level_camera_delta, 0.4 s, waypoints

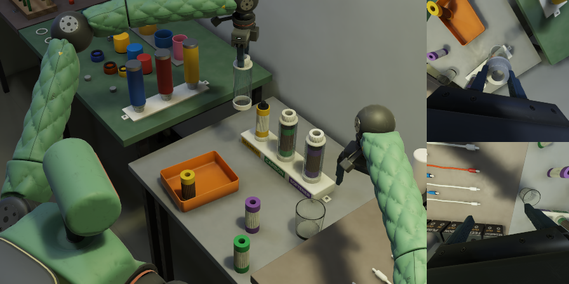R 346 1059 1053, 0 100 0, -81 0 58, 110. L 71 1017 1592, 0 100 0, 30 0 95, 42. Camera 1292, -1 65 76, 100 2 0

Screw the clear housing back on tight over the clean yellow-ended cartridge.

R502502502 L564486512501478500488
